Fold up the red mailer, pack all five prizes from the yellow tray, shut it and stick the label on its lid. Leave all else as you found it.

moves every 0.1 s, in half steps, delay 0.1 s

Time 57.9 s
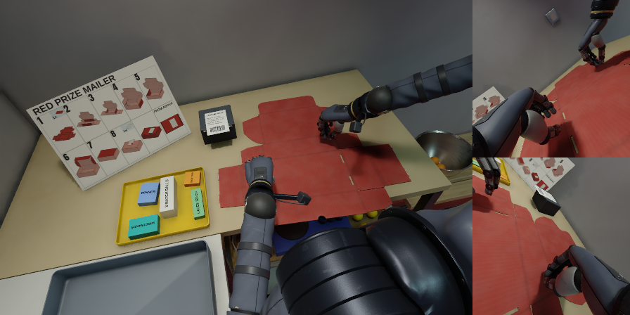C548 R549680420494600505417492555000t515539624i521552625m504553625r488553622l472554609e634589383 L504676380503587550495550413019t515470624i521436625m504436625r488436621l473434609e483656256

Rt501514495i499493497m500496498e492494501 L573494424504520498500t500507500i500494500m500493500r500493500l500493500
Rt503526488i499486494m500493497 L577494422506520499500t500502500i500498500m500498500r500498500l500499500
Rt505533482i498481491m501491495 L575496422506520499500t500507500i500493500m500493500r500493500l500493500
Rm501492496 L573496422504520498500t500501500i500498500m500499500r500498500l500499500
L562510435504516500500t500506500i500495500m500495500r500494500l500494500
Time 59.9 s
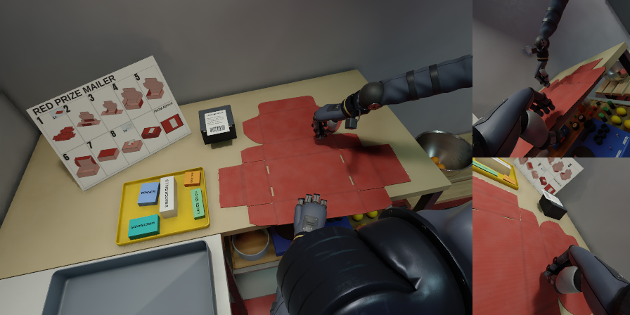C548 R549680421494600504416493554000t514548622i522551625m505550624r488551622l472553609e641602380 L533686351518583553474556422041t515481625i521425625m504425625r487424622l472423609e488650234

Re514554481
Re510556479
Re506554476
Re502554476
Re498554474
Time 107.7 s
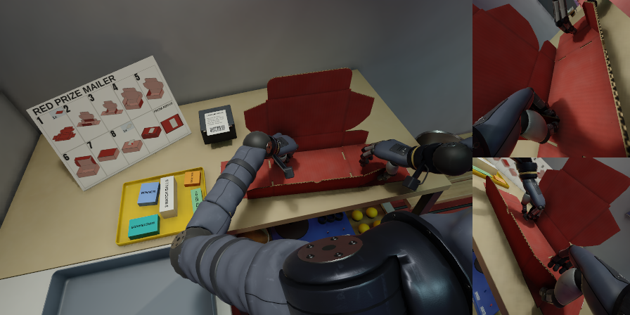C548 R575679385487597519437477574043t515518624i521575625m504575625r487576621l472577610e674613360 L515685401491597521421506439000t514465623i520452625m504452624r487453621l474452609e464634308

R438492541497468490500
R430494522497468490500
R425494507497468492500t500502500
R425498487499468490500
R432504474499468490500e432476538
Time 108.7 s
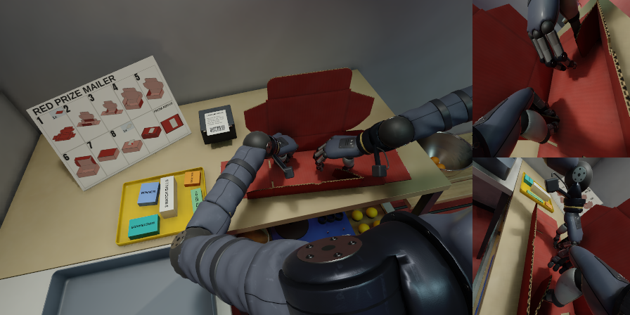C548 R547678382494599513406490532041t515519624i521575625m504575625r487576621l472577610e647603377 L515685401491597521421506439000t514465623i520452625m504452624r487453621l474452609e464634308

R528452529496504502500t501503500i500497500m500498500r500497500l500498500
R537424535490526505500t501505499i500498500m500499500
R537414535485544511500t501509499i500496500m500498500r500498500e553464487
R555444541487544511500t501512498i500494499m500497500e562480475
R574484549489538509500t500498500i500501500m500501500e573494464
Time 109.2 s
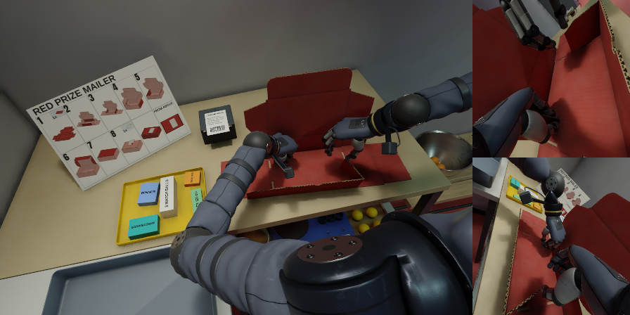C548 R554662387491599507413489548034t515524624i521573625m504574625r487573621l472576610e657595376 L515685401491597521421506439000t514465623i520452625m504452624r487453621l474452609e464634308

R586504550491534509500t499493501i500502500m500499500e574502456
R586506550493534507500e568500456
R586504552495534508500m500499500e560496455
R584506552495532508500t500499500
R580512553495532508500l500499500
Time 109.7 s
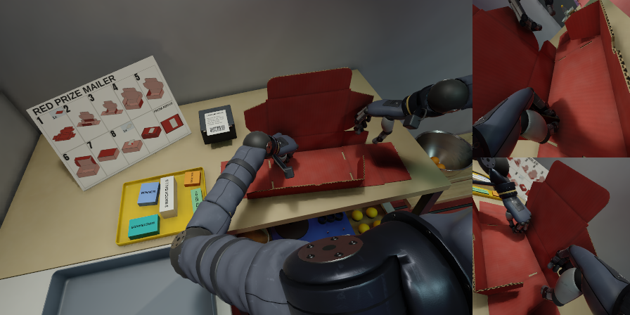C548 R579659400484599505438486577036t515521624i521572625m504572625r487573621l472575610e680593362 L515685401492597521421507439000t514465623i520452625m504452624r487453621l474452609e464634308

R571522554493530507500
R546546550495518506500
R518566546498508502500
R489566537
R470556525
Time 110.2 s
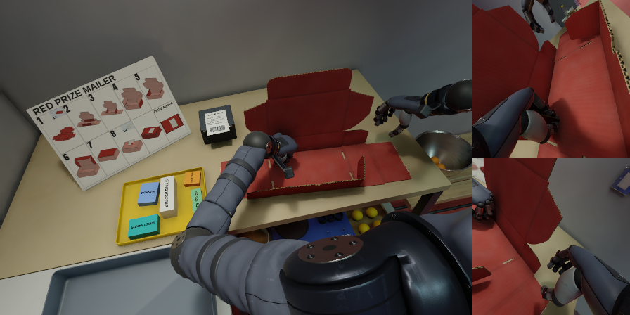C548 R592670413479598505454486588036t515521624i521573625m504572625r487573621l472575610e681598359 L515685401492597521421507439000t514465623i520452625m504452624r487453621l474452609e464634308

R457536512e462524527
R451516504500502500500
R466506503
hold
hold
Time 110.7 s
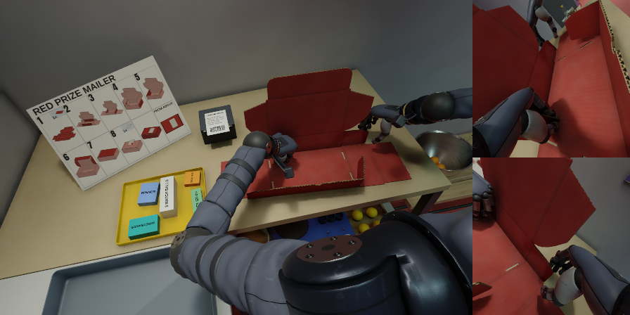C548 R583676414479598505454486588036t515521624i521573625m504572625r487573621l472575610e674603364 L515685401492597521421507439000t514465623i520452625m504452624r487453621l474452609e464634308

hold
hold
Re505518490
Re508536481
Re506544476
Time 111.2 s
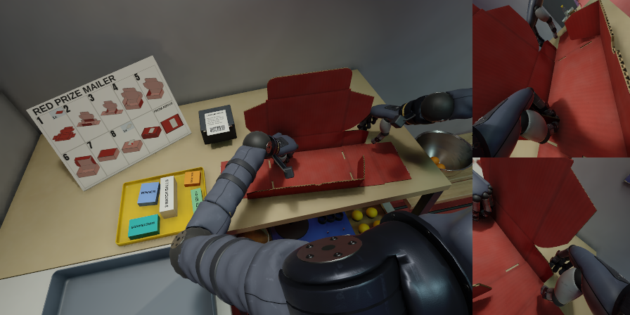C548 R583675414479598505454486588036t515521624i521573625m504572625r487573621l472575610e674604363 L515685401492597521421507439000t514465623i520452625m504452624r487453621l474452609e464634308

Re504546474
Re502546474
Re498548474
Re496550472
Re493550469
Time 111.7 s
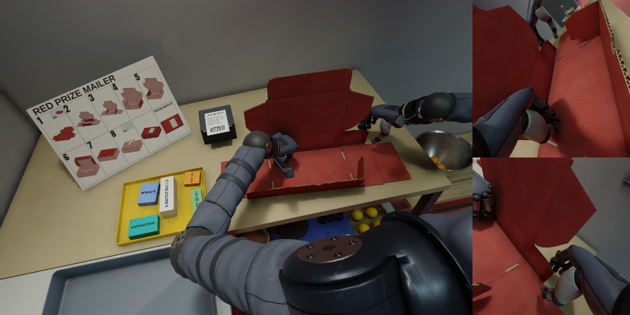C548 R583676414479598505454486588036t515521624i521573625m504572625r487573621l472575610e675619355 L515685401492597521421507439000t514465623i520452625m504452624r487453621l474452609e464634308

Re489552469
Re485554469
Re481554466
Re477554466
Re471556463
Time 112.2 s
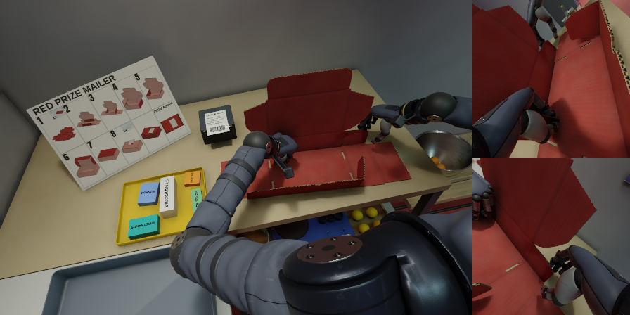C548 R583675414479598505454486588036t515521624i521573625m504572625r487573621l472575610e671634345 L515685401492597521421507439000t514465623i520452625m504452624r487453621l474452609e464634308

Re463556461
Re457556460
Re451556462
Re445554461
Re437548460
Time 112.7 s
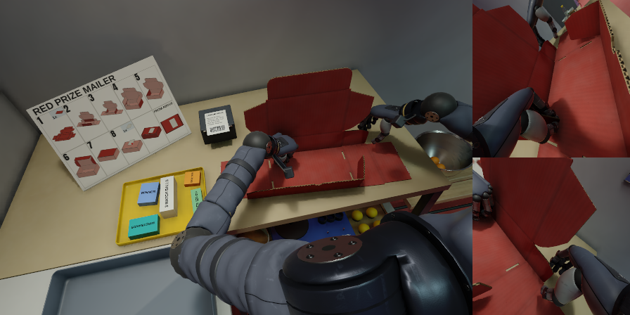C548 R583676414479598505454486588036t515521624i521573625m504572625r487573621l472575610e662646337 L515685401492597521421507439000t514465623i520452625m504452624r487453621l474452609e464634308

Re439540464
hold
R498504504500500498500
hold
hold
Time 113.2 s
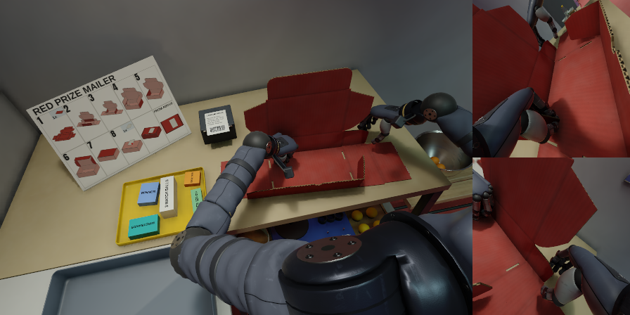C548 R583675414480598505454486588036t515521624i521573625m504572625r487573621l472575610e651654330 L515685401492597521421507439000t514465623i520452625m504452624r487453621l474452609e464634308

R494504477502496498500t500502500i500498500m500498500r500497500l500498500
R486506451507490495500t500503500i500499500m500499500r500495500l500495500
R473506445508490495500t501507499i500497500m500499500
R456506450508492495500t501508499i500497500m500499500
R441508463510504497500t501511498i500494499m500497500r500497500l500498500
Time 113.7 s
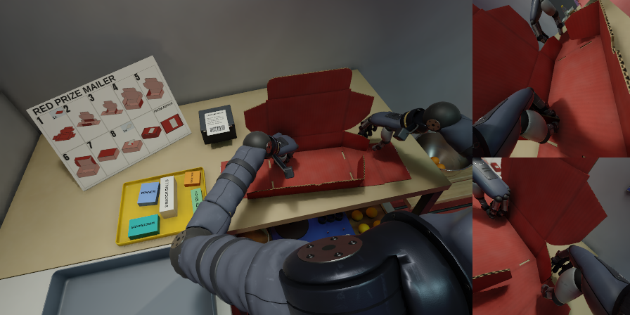C548 R579676403482598510449482584030t515526624i521571625m504571625r487568621l472570610e652657322 L515685401491597521421506439000t514465623i520452625m504452624r487453621l474452609e464634308

R430510476512516499500t500505499i500496500l500497500
R424508491514522499500t500507498i500495499m500496499r500497500
R423506507514526499500t500502500m500497500r500497500l500497500e421518485
R434506520514524499500t500505499i500496499m500497499e441508509
R449506528514520499500m500497500r500498500l500498500e456502516
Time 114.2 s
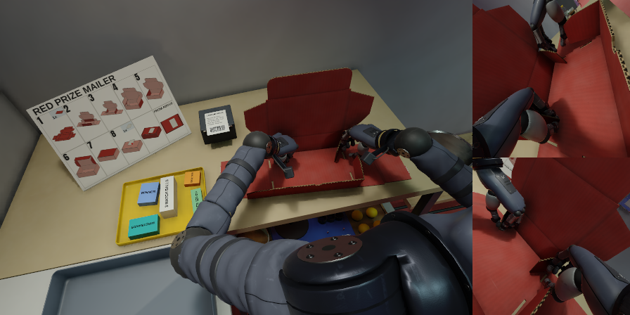C548 R561677399487596525464472589014t516536622i520564624m504565624r487564621l472566610e633662316 L515685401492597521421507439000t514465623i520452625m504452624r487453621l474452609e464634308

R464504523510514499500t500505499i500497500e471498515
R477498512506510499500i500498500m500499500e485496515
R491478485498504498500t500503500i500497500m500499500e510494523
R499504506500500500500t500502500m500498500e500500500 L499504506500500500500
Rt500502500i500498500
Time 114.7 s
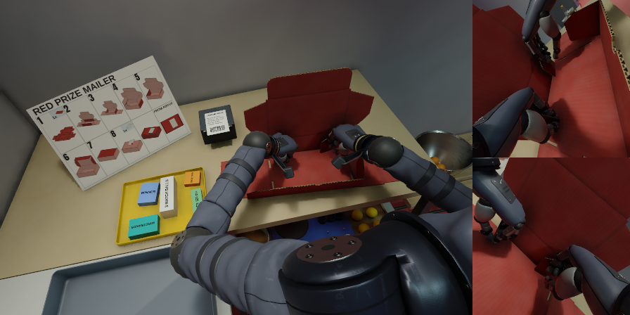C548 R554674401490594533472466590005t516541621i520560624m504562624r487563621l472565610e629662320 L515685401491597521421506439000t514465623i520452625m504452624r487453621l474452609e464634307

Rt500502499i500498499m500499500 L497506506
Rt500503499m500499500
Ri500498500
Rt499488504i501505503m500503502
R500494500496498500500i501505502
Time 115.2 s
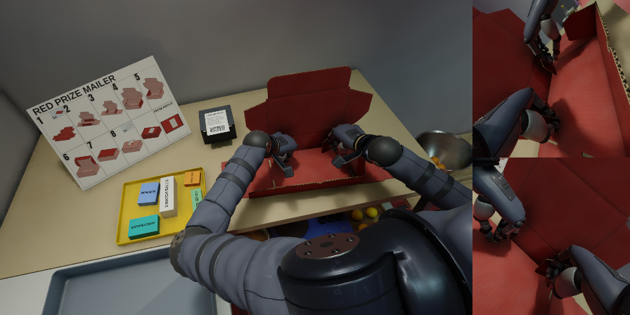C548 R555677403490594533472466590000t516544621i520557624m504559624r487563621l472565610e629662319 L515684401492597522421507439000t515466624i520452625m504452624r487453621l472451609e464634308

R501438488482490494500m500504502e520478572 L498518498496500502500
R508380475469480489500t500494501i500503500m500505501r500502500l500502500e523456625 L497532494494502501500
R544406484475466490500t500492500i500507500m500509500r500507500l500507500e554458591 L495534493
R576466503490454495500t500497500i500503500m500502500r500502500l500502500
R591496514500450502500t500491500i500509500m500507499r500509500l500509500
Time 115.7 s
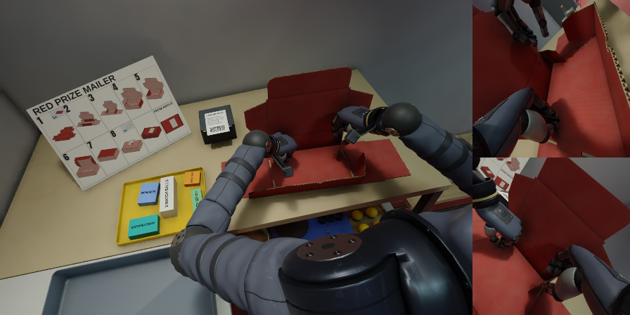C548 R561659399491598516453481587024t515528625i521566625m504568626r487567621l472569610e642654337 L515685401492597521421506439000t514465623i520452625m504451624r487453621l472451609e464634308

R593500514504450504500t500497500i500503500m500501500r500502500l500502500
R589502512503450506500t500490500i500510500m500510500r500510500l500510499
R587506512505450508500t500498500i500502500m500502500r500502500l500502499
R580516509509456515500t500491500i500509500m500509500r500509500l500509500
R572528506510462523500t500488500i500511500m500511500r500512500l500511500e582448459
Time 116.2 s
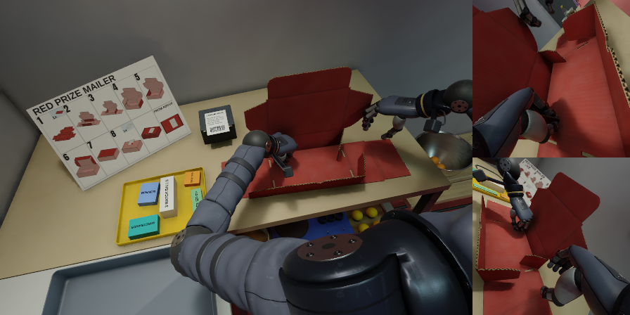C548 R585659401479597514420474555040t515520625i521574625m504574626r487575621l472577609e677638332 L515685401492597521421506439000t514465623i520452625m504451624r487453621l472451609e464634308

R566536508512466527500t500494500i500506500m500506500r500506500l500505500e554470457
R559540509513472529500t500492500i500507500m500507500r500507500l501504500e518502455
R551544509513474531500e476544452
R532532505510482523500e465548465
R510514503l500503500
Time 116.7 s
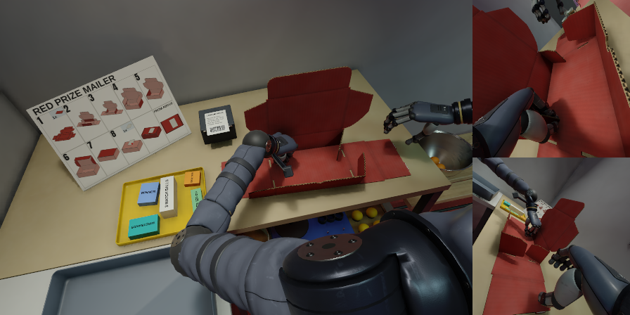C548 R601668402450585516419448527063t515508625i521586625m504586626r487586622l473587609e679640320 L515685401492597521421506439000t514465623i520452625m504451624r487453621l472451609e464634308

R498504504500498502500
hold
hold
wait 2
R498502502
R498500502
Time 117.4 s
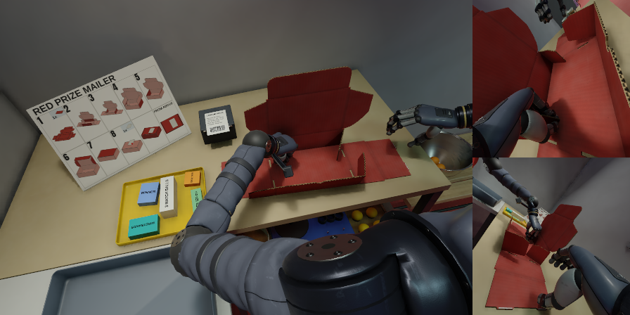C548 R601669402448584516420445525064t515507625i521586625m504586626r487587622l473589609e679641320 L515685401492597521421506439000t514465623i520452625m504451624r487453621l472451609e464634308

R498500502
hold
hold
R462468493506490478500t500501500i500498500m500498500r500498500l500499500
R425438483510480459500i500499500m500499500r500494500l500494500
R409444486510484459500t500506500i500497500m500498500
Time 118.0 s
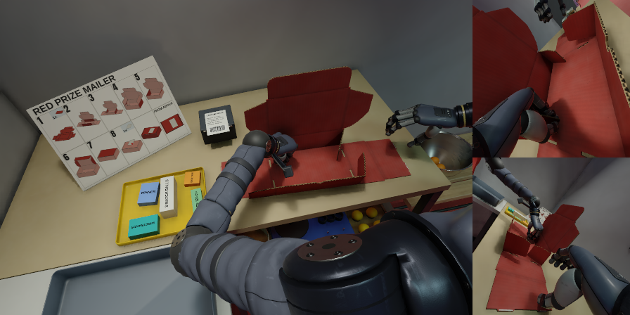C548 R596664400456589516413454519063t515507625i521585625m504586626r487586622l473588609e681635328 L515685401492597521421506439000t514465623i520452625m504451624r487453621l472451609e464634308

R402466493509492469500t500504500i500495500m500495500
R401488503508500481500
R403506511507506489500t500501500i500499500m500499500e422538543
R408520514507508493500t500507499i500497499m500499499e419540531
R419528513505508494500t500501500i500499500e428532520
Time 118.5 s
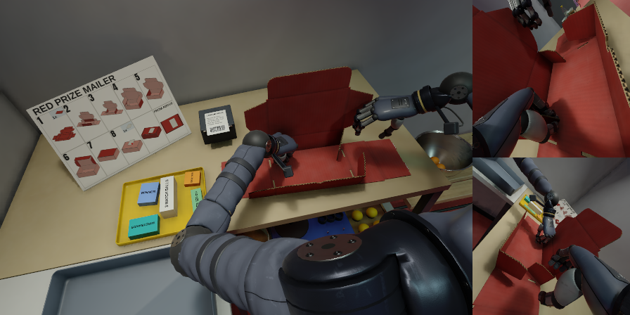C548 R571659399477595522405474514055t515512625i521581625m504582626r487581622l473583609e664641344 L515685401492597521421506439000t514465623i520452625m504451624r487453621l472451609e464634308

R451544510502504496500t500505500i500496500m500497500e456524502
R482558504t500498500i500501500m500500501
R498566502i500501500
R504560502m500501500
R520538498500498500500
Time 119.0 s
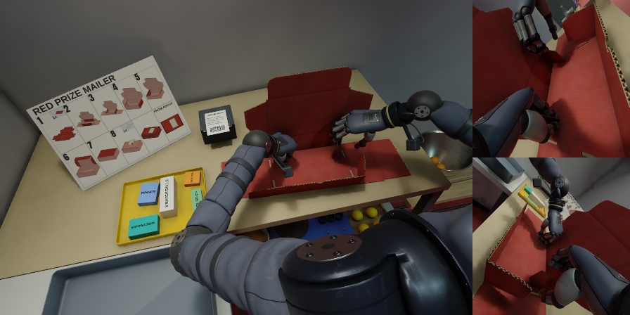C548 R562672400480595524404476516052t515514624i521580625m504581626r487581622l473583609e658645341 L515685401492597521421506439000t514465623i520452625m504451624r487453621l472451609e464634308

R539516491500492500500
R549504492500488500500
R551502496500484500500
R550504500500482500500
R546504504498484500500
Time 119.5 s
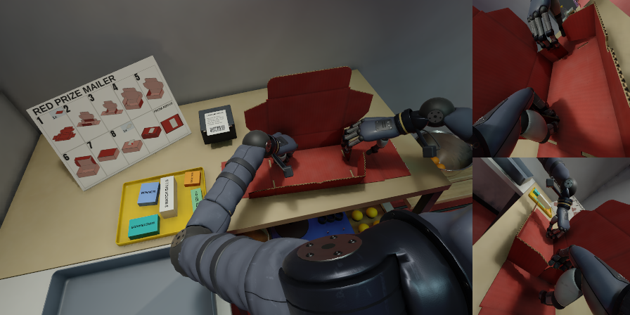C548 R574675398477595522403476506053t515513624i521580625m504581625r487583622l473583609e670640339 L515685401492597521421506439000t514465623i520452625m504451624r487453621l472451609e464634308

R528502504498490500500r501497500
hold
R500502504r500499500
R494502503
R468498501500508500500
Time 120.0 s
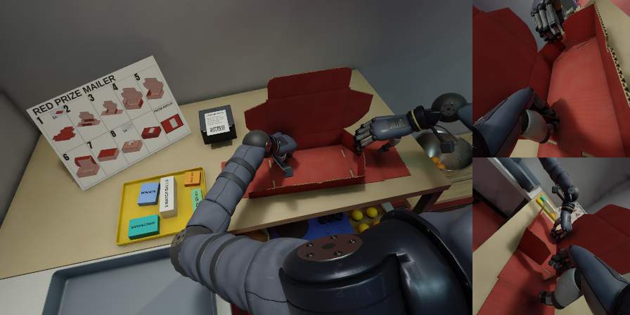C548 R579675398476595520403476500053t515513624i521580625m504581625r488580622l473583609e672638339 L515685401492597521421506439000t514465623i520452625m504451624r487453621l472451609e464634308

R446490497500514500500r500501500
R459468492500512500500
R483446488
R497434488
R507436491496502500500t500497500i500503500m500502500r500503500l500502500
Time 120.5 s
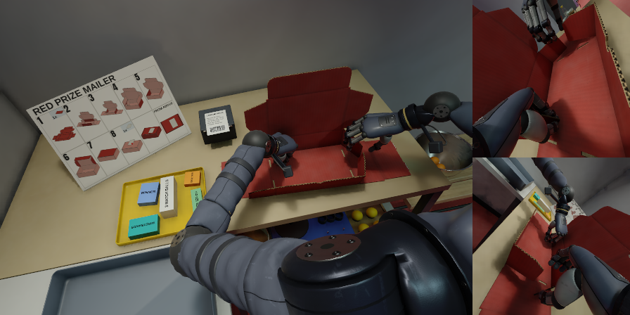C548 R571666396478595523403476507053t515513624i521580625m504581625r488581622l473583609e669638341 L515685401492597521421506439000t514465623i520452625m504451624r487453621l472451609e464634308

R546460506487508507500
R587488520478514518500t500496500i500504500m500503500r500503500l500503500e564470459
R606512529478516526500t500496500i500503500m500503500r500503500l500501501e565474442
R605528537483514531500i500503500m500504500r500503500l500503500e547488440
R590548546495508534500e513518443
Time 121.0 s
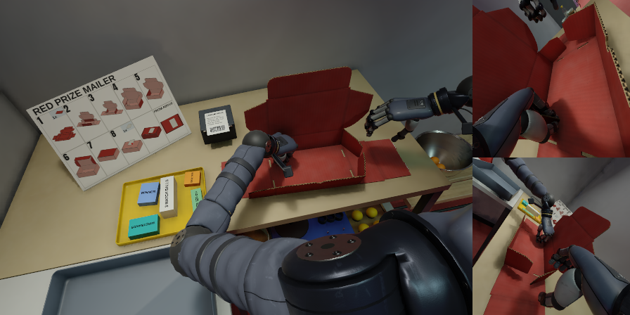C548 R590660398465593512409463521061t515509624i521585625m504584625r488585622l473587610e683632331 L515685401492597521421506439000t514465623i520452625m504451624r487453621l472451609e464634308

R572560547505504535500
R542544530504502522500t500499500
hold
R498504504500500500500
hold
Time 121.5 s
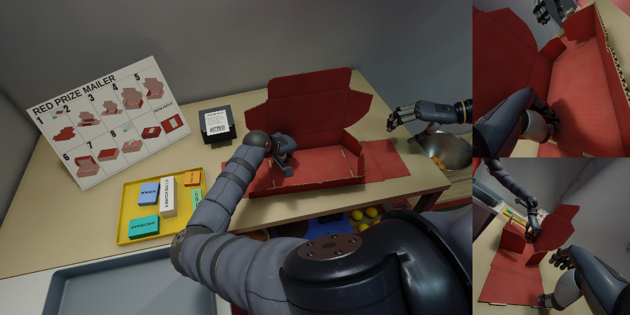C548 R602668405447584514420445523064t515507624i521586625m504587625r488587622l473589609e680638324 L515685401492597521421506439000t514465623i520452625m504451624r487453621l472451609e464634308

hold
R471496465498506498500
R446490427498514498500t500501500m500499500
R438486408500518500500
R438484410500518500500i500499500r500499500l500499500
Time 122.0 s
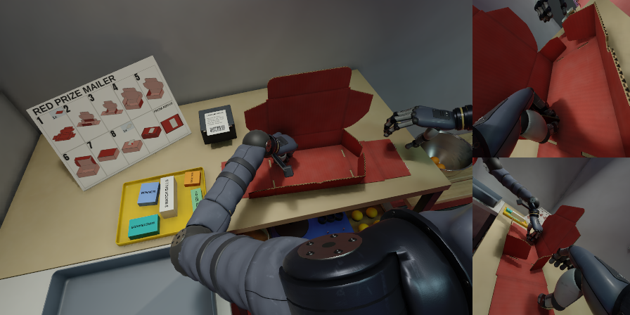C548 R595667394449584518421446529064t515507624i521586625m504586625r488587622l473589609e685636315 L515685401492597521421506439000t514465623i520452625m504451624r487453621l472451609e464634308

R435486418500516500500
R434490424500516502500e475536442
R427500439500518502500e421586413
R419512461500524500500
R412522478500526498500
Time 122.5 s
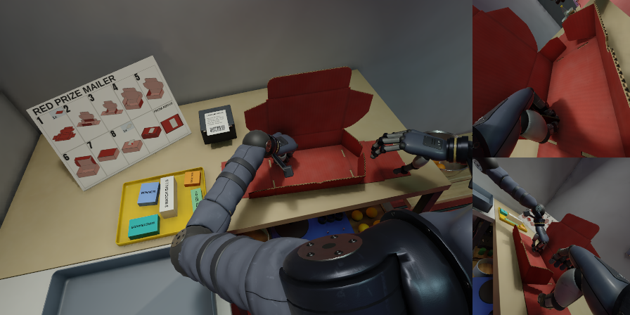C548 R577664374452584527428445542063t515508624i521585625m504586625r488586622l473588609e671650296 L515685401492597521421506439000t514465623i520452625m504451624r487453621l472451609e464634308

R411528490500524498500
R427522506498520498500
R450508522500514498500
R473496532e468514523
R489490535500502500500e508506551
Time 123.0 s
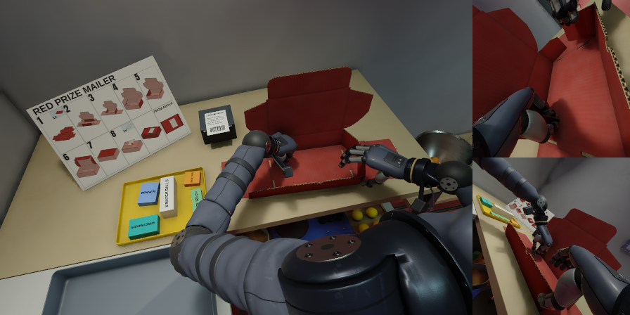C548 R558668374459584535436446555063t515508624i521585625m504586625r488586622l473588609e644661288 L515685401492597521421506439000t514465623i520452625m504451624r487453621l472451609e464634308

R498492528e513502539 L496534496
R501496512i500498500m500498500r500498500l500498500
R527498494498492498500t500504500m500499500r500494500l500494500
R562496481496480496500t500509500i500495500m500498500
R585490487496470496500t501513499i500493500m500497499r500497500l500498500e640440547
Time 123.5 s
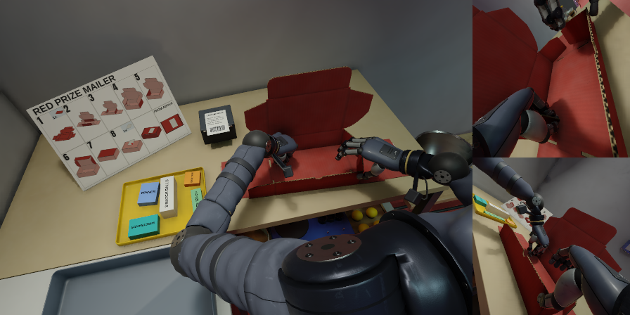C548 R562666376458585533433447552060t515509624i521584625m504585625r488582622l473583609e657657296 L515685401492597521421507439000t514465623i520452625m504451624r487453621l472451609e464634308

R596478502496464496500t500501500i500498500m500498500r500499500l499500500e650412569
R578486531497458494500t500503500i500495500m500495500r500495500l500495500e631396606
R550506569499458490500i500496500m500495500l500495500e570420619
R538518594501458488500t500504500i500495500m500494500r500495500l500495500e505468603
R531526605503454488500t500504500i500495500m500495500r500495500l500495500e463500599
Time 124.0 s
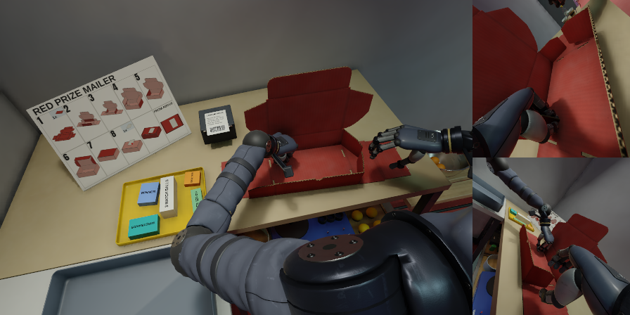C548 R582665383456588516415453525045t515517624i521576625m504579625r488576622l473578609e681638321 L515685401492597521421506439000t514465623i520452625m504451624r487453621l472451609e464634308

R526532611503450488500i500495500m500495500r500495500l500495500
R504540593503462492500t500503500m500495500r500496500
R474548562502482496500t500504500m500495500
R460540525500496498500i500498500m500499500
R460518494t499500500i500499500m500499500
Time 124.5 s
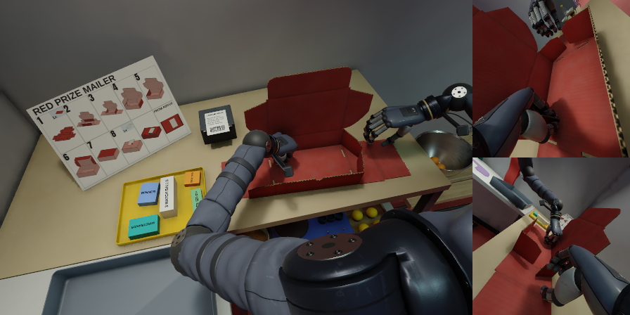C548 R583675404459591505409459496033t516522624i521570625m504571625r488571622l473573609e665642341 L515685401492597521421506439000t514465623i520452625m504451624r487453621l472451609e464634308

R465506483t500502500i500499500m500499500
R465504485t499500500i500501500
R475506492t500501500
R490504499t500498500i500502500m500503500r500502500l500502500
R522498506498508504500t500495500i500505500m500508501r500505500l500505500
